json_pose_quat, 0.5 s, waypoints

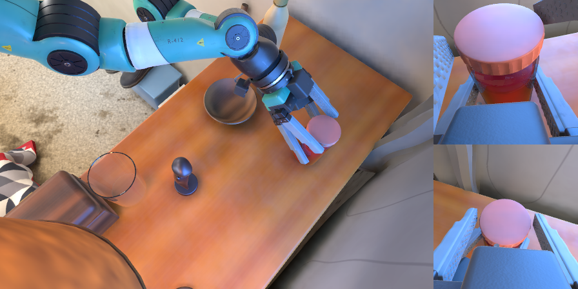R 515 228 121, 78 21 -59, 26 -97 -1, 70. L 525 228 46, 86 -14 -50, -15 -99 0, 60. Base. Camera 522 -81 600, -25 29 -92, 73 68 1
{"right": {"position": [0.515, 0.228, 0.121], "rotation": [0.061, -0.885, -0.115, -0.446], "gripper": 0.070}, "left": {"position": [0.525, 0.228, 0.046], "rotation": [0.041, 0.862, -0.066, 0.500], "gripper": 0.060}, "base": [0.000, 0.000, 0.000]}

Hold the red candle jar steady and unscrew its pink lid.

{"right": {"position": [0.515, 0.228, 0.122], "rotation": [0.056, -0.886, -0.112, -0.446], "gripper": 0.052}, "left": {"rotation": [0.040, 0.862, -0.067, 0.501], "gripper": 0.051}}
